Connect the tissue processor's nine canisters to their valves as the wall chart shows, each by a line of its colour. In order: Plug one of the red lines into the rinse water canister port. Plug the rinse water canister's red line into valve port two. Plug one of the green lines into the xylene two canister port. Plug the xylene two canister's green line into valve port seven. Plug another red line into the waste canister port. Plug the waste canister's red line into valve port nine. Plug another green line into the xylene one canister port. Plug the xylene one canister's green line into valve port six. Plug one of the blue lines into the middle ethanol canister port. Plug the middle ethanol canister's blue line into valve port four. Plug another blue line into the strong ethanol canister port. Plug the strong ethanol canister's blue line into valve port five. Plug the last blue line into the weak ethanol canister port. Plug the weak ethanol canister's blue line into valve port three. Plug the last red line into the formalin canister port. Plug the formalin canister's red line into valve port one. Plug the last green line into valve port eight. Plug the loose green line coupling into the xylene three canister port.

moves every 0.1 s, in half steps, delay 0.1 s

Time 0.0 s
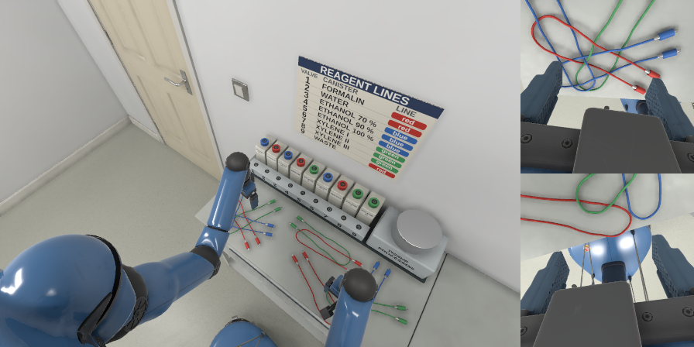C555 R549729284500600500570500428094e519696214 L472729378500600500570500429094e447690305

hold
B501503501
B505512504
B510525507
B514537510
B517546513
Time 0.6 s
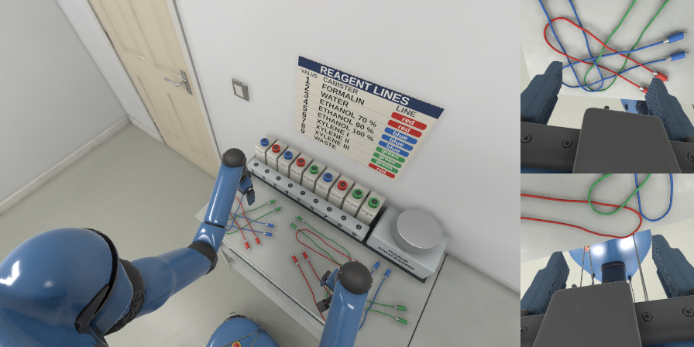C555 R544729294500600501571501430094e515696225 L465728386500600501571501430094e441690314

B520553515
B521557516
B521558516
B521557516
B520553515
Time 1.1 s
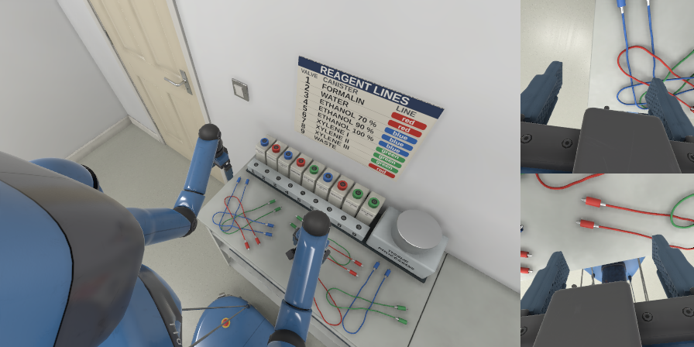C555 R524729331500600500575500434094e501696258 L440729418500600500575500434094e421690343

B518547514
B515539512
B511528509
B506516505
hold
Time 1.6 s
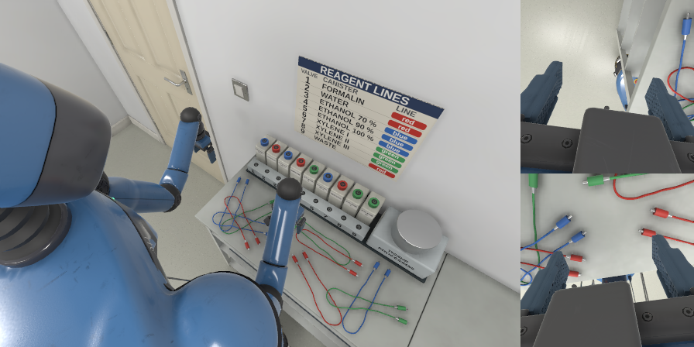C555 R511729353501600500578499437094e491696279 L423730437500600499578499437094e408690360

hold
hold
hold
hold
hold
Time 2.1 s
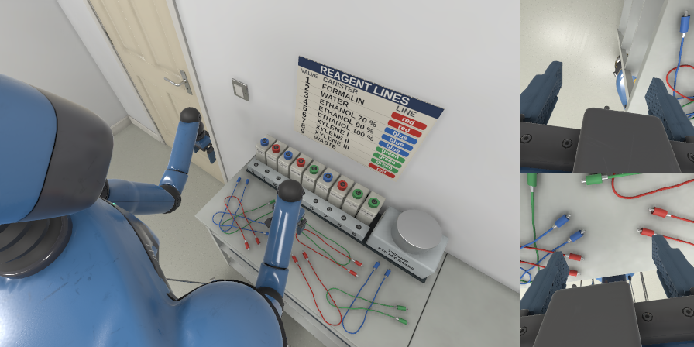C555 R512729351500600501578500437094e491696278 L425728435500600500578500437094e408690360

hold
hold
hold
hold
R502504495504514501497
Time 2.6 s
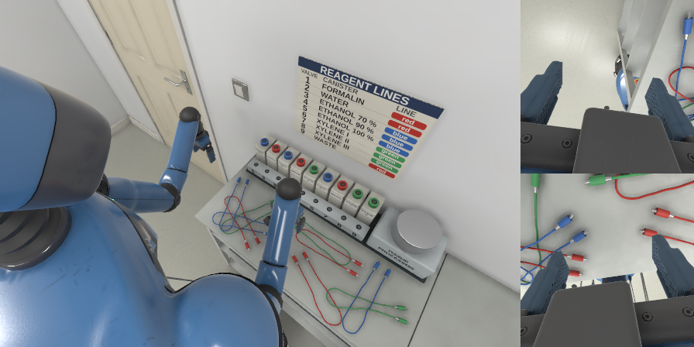C555 R512729351500600500578500437094e491696279 L424729435500600500578500437094e408690360

R502510493508530504492
R503514486509546507500
R506518483510560509489
R507522478511568513500
R508522476512572515494
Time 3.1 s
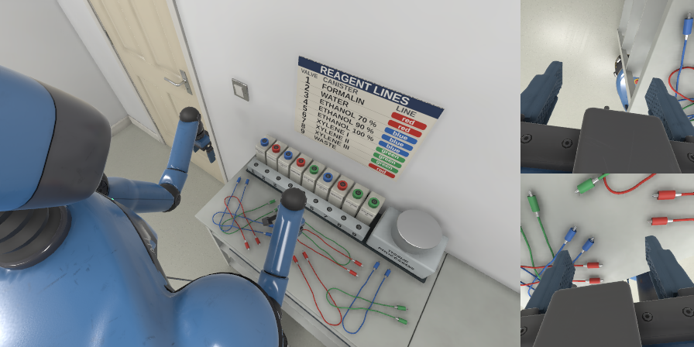C555 R513733348496600509547509412080e490697272 L424729436500600500578500437094e408690360

R508522476511572517500
R509522478511572519493
R508524480510572522500
R508524480509572524494
R509522478508570527500
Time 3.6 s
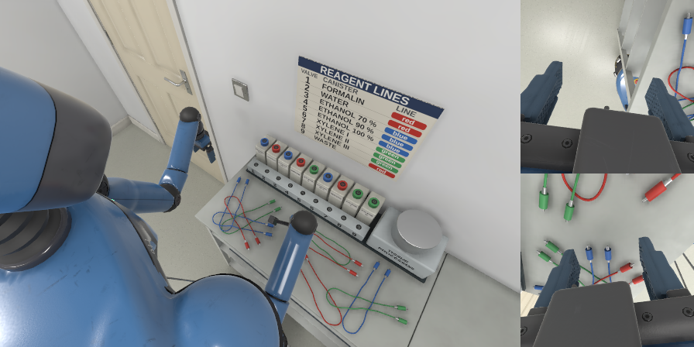C555 R515740342488596526471521407061e486700257 L424729436500600500578500437094e408690360

R508522476506570528494
R506524476505568530500
R506526476503566533500
R507532468502558529500
R505540460501546525500
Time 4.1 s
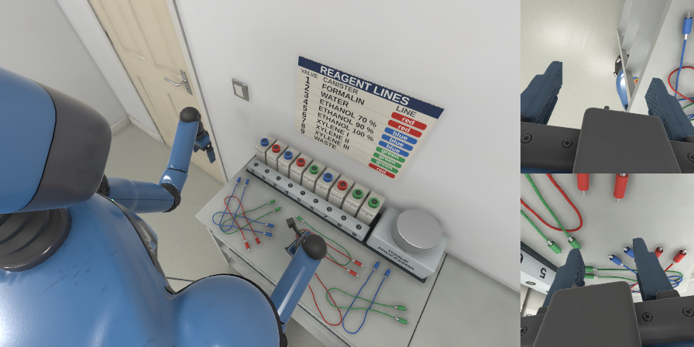C555 R517747334481590539418507444055e480700248 L424729436500600500578500437094e408690360

R501538461502530516500
R500530470501516508497
R498518484499506503500
R500506494
R500500500500500500500
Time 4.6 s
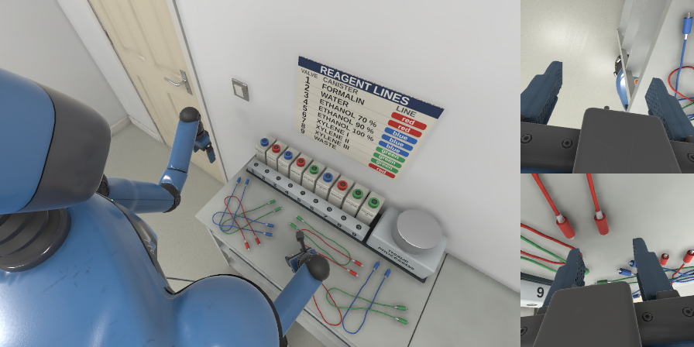C555 R517754328480588542410500457055e475699244 L424729435500600500578500437094e408690360

hold
hold
hold
R502520499500500500482
R504540499
R504544499
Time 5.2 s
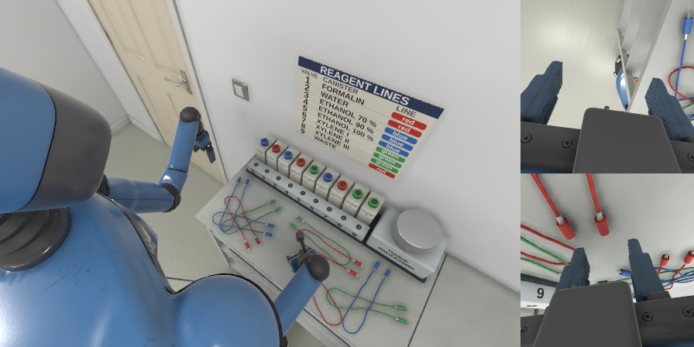C555 R517756328480588542410500457038e475699244 L424729435500600500578500437094e408690360

R504538499
R502532499
R500526500
R500516500
R500514500500500500466 L500500500
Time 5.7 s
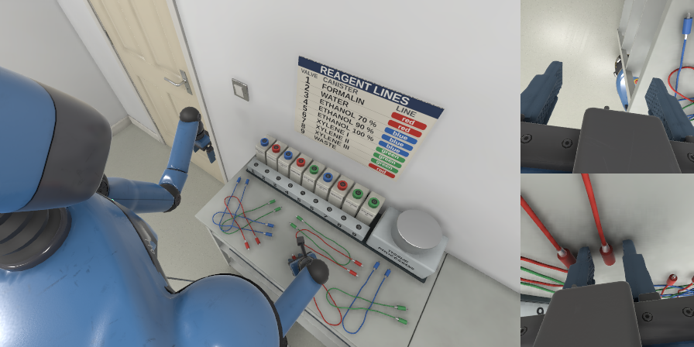C555 R518765328480588543410500457034e477699246 L424729435500600500578500437094e408690360

hold
hold
hold
hold
R497514499497500499500
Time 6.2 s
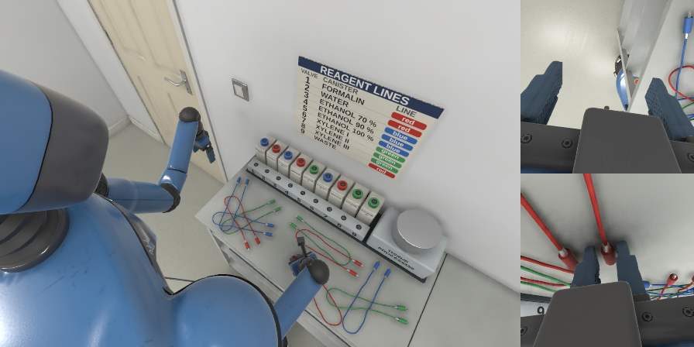C555 R519764328480588543410500457016e476699246 L424729435500600500578500437094e408690360

hold
hold
R498492501503492497500
R502466499510484492500
R512434493520470484500
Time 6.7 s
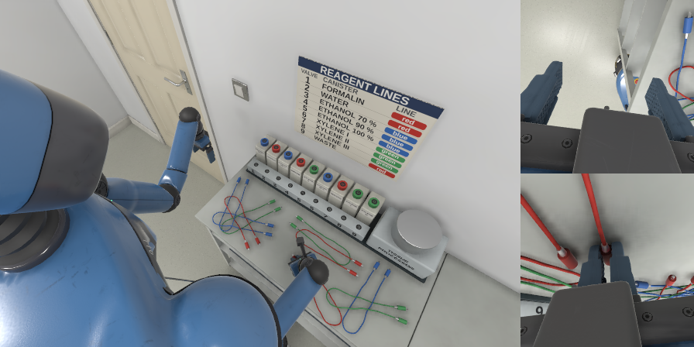C555 R518764328480588543411501455012e476699245 L424729435500600500578500437094e408690360

R524418483529456475500
R537424474535448468500
R547440466538446465500
R553448466539446460500
R556450467537448457500
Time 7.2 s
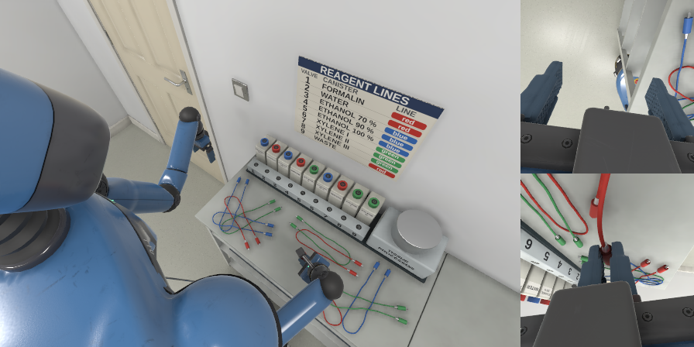C555 R526746322480579559439537430012e471699245 L424729435500600500578500437094e408690360

R556450467539450454500
R553448466538452452500
R550442467537454450500
R546434468538456448500
R543422472540460445500
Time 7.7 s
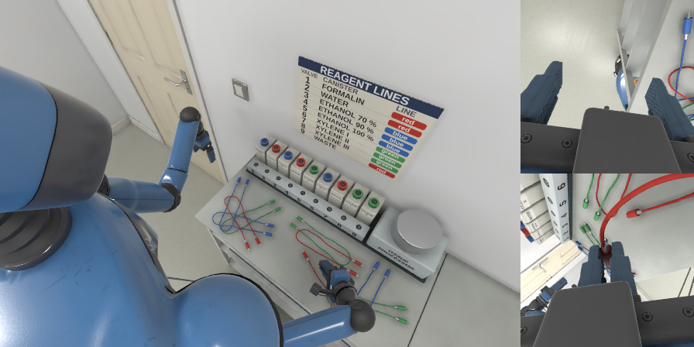C555 R542729312480561577505579439012e477700252 L424729435500600500578500437094e408690360

R538408476539462443500
R531396480535466445500
R524386485534470447500
R517382489534476452500
R512380491530480455500
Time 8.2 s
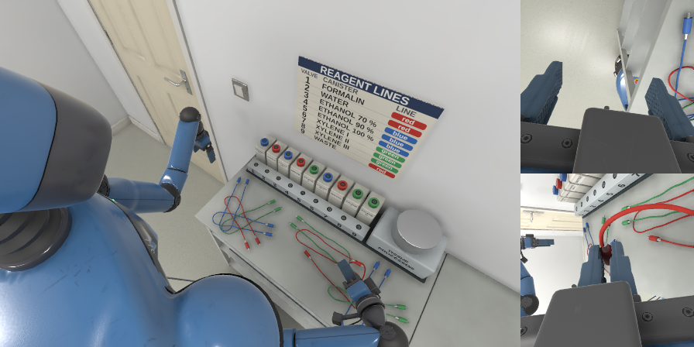C555 R551705307480545587557578473012e485700253 L424729435500600500578500437094e408690360

R511378494530482455500
R511378494530482453500
R511380494530484453500
R511380494528488454500
R512380493528490454500
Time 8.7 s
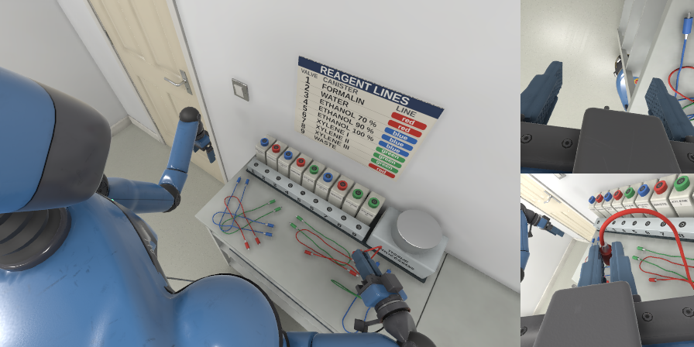C555 R554668304480527594590543507012e502698252 L424729435500600500578500437094e408690360

R509382497529490456500
R502398499526490461500
R495418504520490467500
R484444510513490478500
R477468513506490487500
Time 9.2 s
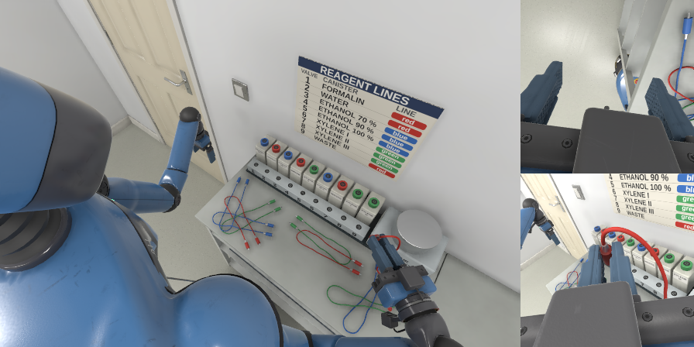C555 R555642304478514597598505521012e515694251 L424729435500600500578500437094e408690360

R471486515502490493500
R468494518501490496500
R468498518499490498500
R468500516498488501500
R469502515498488501500
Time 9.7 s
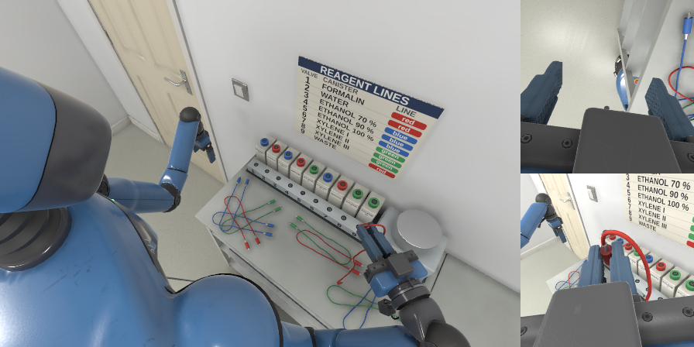C555 R547639308471514595596499529012e516694253 L424729435500600500578500437094e408690360

R469504515498490501500
R468504516497490499500
R468502516499490498500
R470502517500490500500
R470502517500488500500
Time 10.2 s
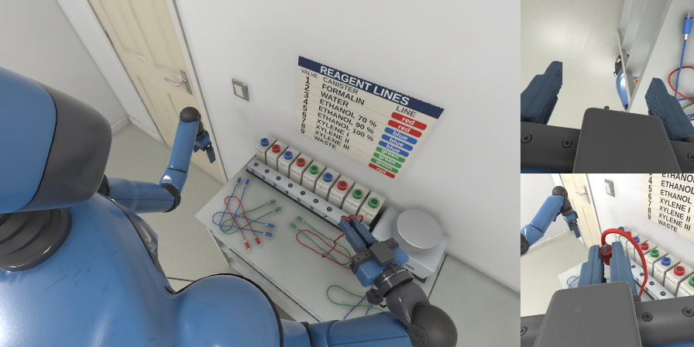C555 R538640313461515591592500540012e513695256 L424729435500600500578500437094e408690360

R468502516500488500500
R468502516500490500500
R468502516500490500500
R469502515501488502500
R469502515501488502500
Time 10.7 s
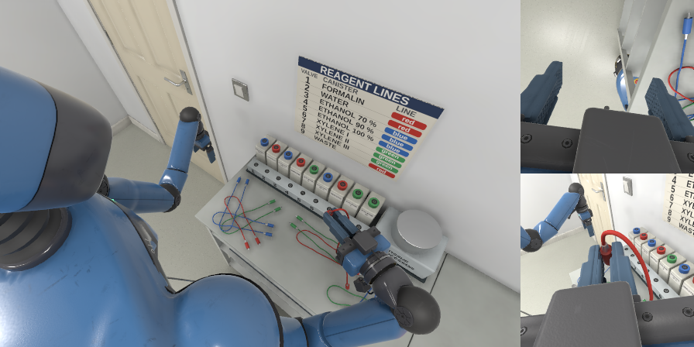C555 R530640317452515586587500548012e511695258 L424729435500600500578500437094e408690360

R468502516503490501500
R468502516503490501500
R469500515501490502500
R469500515503490501500
R469502515503490501500
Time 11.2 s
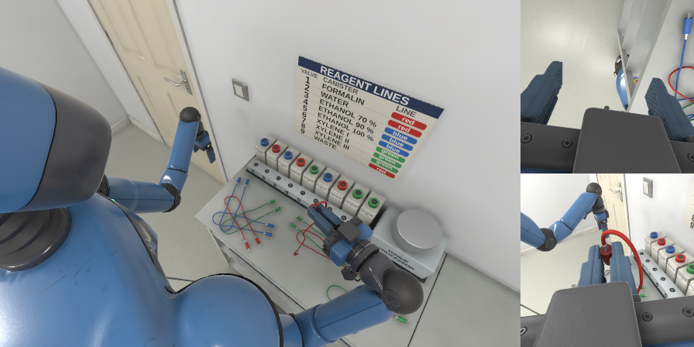C555 R521641322443513581582501557012e508696260 L424729435500600500578500437094e408690360

R469506515501490502500
R471512515500490500500
R475528513498494501500
R480546509496498499500
R489568504490504497500
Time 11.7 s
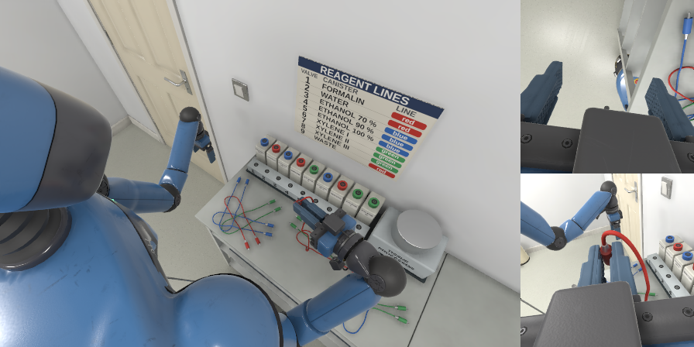C555 R513646326436513576577501564012e500698260 L424729436500600500578500437094e408690360

R497586503486508497500
R501592515482514496500
R506590534476520494500
R509578567469528492500
R513564593465536491500
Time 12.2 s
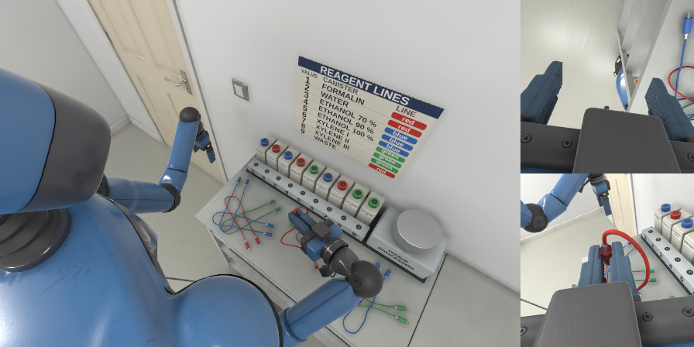C555 R512667330445525579583507556012e488700255 L424729435500600500578500437094e408690360

R514558603467542491500
R515554607471544491500
R515552607478548491500
R515552605482550492500
R513552606487550492500
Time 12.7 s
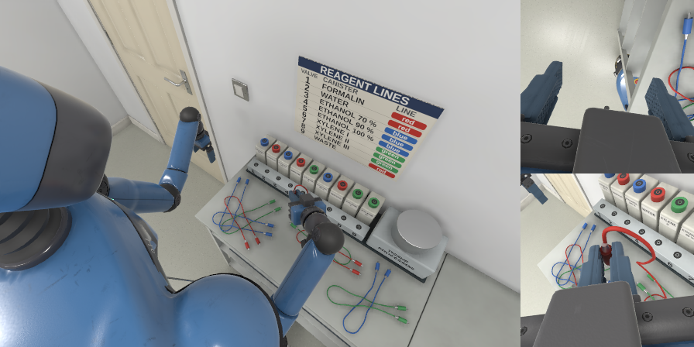C555 R516686361483554582598511513012e488699260 L424729436500600500578500437094e408690360

R514550608491552493500
R516550607497552491500
R516550607500552489500
R513550606507552489500
R512548604511550490500
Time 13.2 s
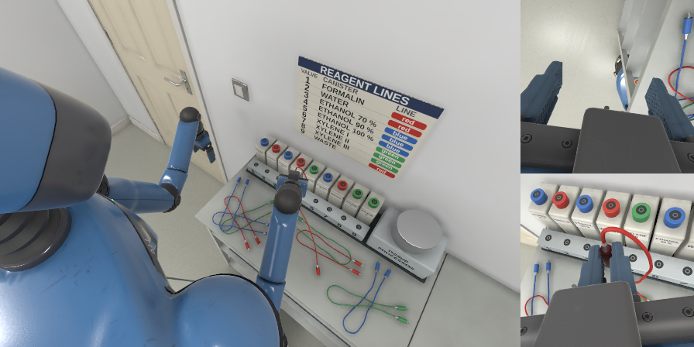C555 R520701390527559577594502466012e488697275 L424729435500600500578500437094e408690360

R513544600513542489500
R516540592514534491500
R525534580511524494500
R533528567508512497500
R534520552
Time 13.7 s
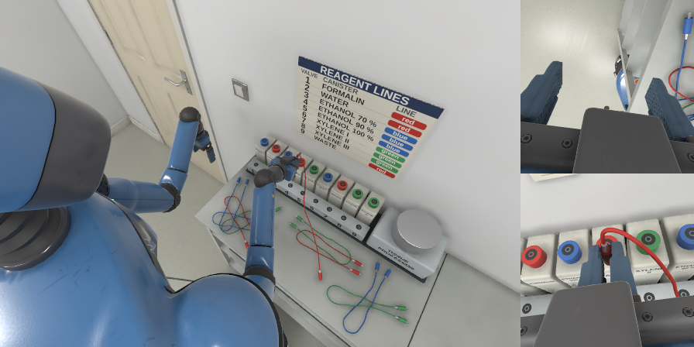C555 R525712412554549569579499439012e487691292 L424729436500600500578500437094e408690360

R528514537503502501500
R518506519
hold
hold
hold
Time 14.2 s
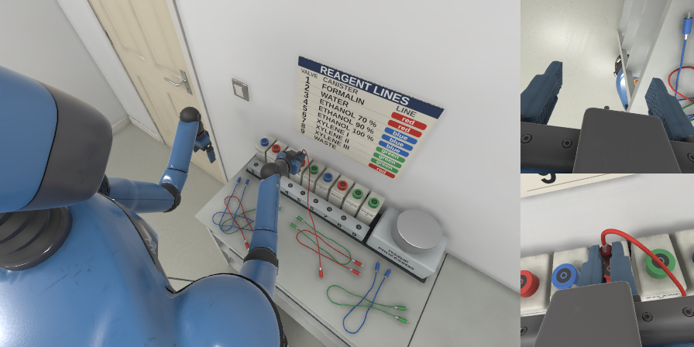C555 R530716420555547569578500437012e489686301 L424729436500600500578500437094e408690360

hold
hold
hold
R499498503
hold
